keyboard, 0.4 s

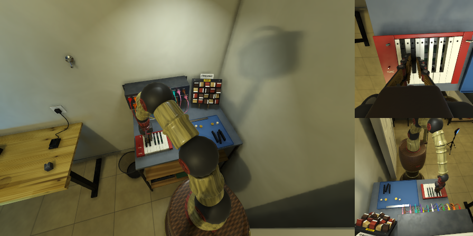R -218 906 542, 0 100 0, 97 0 26, 15. Base. Camera 963, 0 76 64, 100 0 0

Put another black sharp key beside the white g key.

> d3 r24 z5
